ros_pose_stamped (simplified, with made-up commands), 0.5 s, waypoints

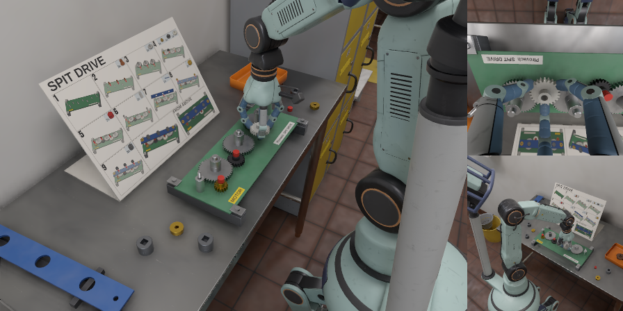R 311 -131 937, -1 0 -100, 48 88 -1, 40, tips 0 -28 146, 23 14 146, -25 14 146. Base. Camera 9 547 1499, 36 -65 -67, -87 -50 1
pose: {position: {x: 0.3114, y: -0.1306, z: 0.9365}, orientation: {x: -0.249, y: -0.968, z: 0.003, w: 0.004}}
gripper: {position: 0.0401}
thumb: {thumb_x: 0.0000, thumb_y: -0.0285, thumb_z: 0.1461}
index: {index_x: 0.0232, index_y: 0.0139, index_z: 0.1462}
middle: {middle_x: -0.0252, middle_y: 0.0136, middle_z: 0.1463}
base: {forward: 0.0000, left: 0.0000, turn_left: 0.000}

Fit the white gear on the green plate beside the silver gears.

pose: {position: {x: 0.3113, y: -0.1308, z: 0.9252}, orientation: {x: -0.249, y: -0.968, z: 0.003, w: 0.004}}
gripper: {position: 0.0255}
thumb: {thumb_x: 0.0000, thumb_y: -0.0131, thumb_z: 0.1401}
index: {index_x: 0.0036, index_y: 0.0024, index_z: 0.1367}
middle: {middle_x: -0.0050, middle_y: 0.0010, middle_z: 0.1367}
base: {forward: -0.0001, left: 0.0000, turn_left: 0.000}
